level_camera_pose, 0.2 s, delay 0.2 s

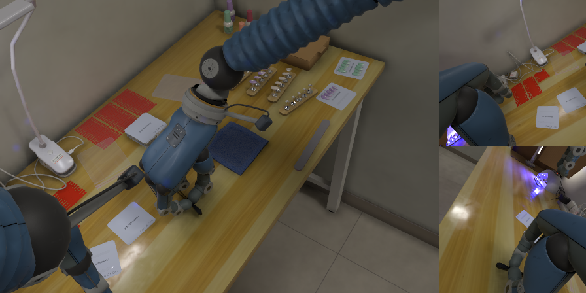R -142 758 495, 0 100 0, -81 0 -58, 0, tips 29 62 175, 34 85 178, 11 70 106, -18 67 94. L -300 578 278, 0 100 0, 81 0 -59, 154, tips 26 17 196, 37 -167 199, 7 -168 200, -22 -169 194. Camera 776, -7 76 65, 100 10 0
R464689374500600500419500442000t500500500i500500500m500500500r500500500 L425644319500600500581500441154t500500500i500500500m500500500r500500500

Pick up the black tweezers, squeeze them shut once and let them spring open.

R464679374501600500419500441000t501502499i500498499m500501499r500499501
